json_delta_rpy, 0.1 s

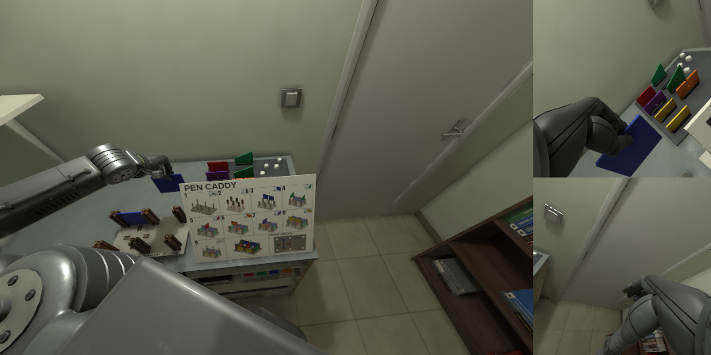R 525 -264 563, 0 0 -100, 100 0 0, 81, tips 13 -10 103, 18 89 104, 3 90 105, -11 90 102, -24 88 86. L 361 486 233, 9 2 -100, -93 -35 -9, 0, tips 14 -33 104, 18 -44 106, 4 -43 104, -11 -39 102, -22 -40 91. Base. Head 23 49. Camera 124 32 679, 61 26 -75, 39 -92 0

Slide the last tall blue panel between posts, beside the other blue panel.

{"left": {"position": {"x": -17.2, "y": 5.9, "z": 0.3}, "rotation": {"roll": -0.1, "pitch": 0.2, "yaw": -0.5}}}
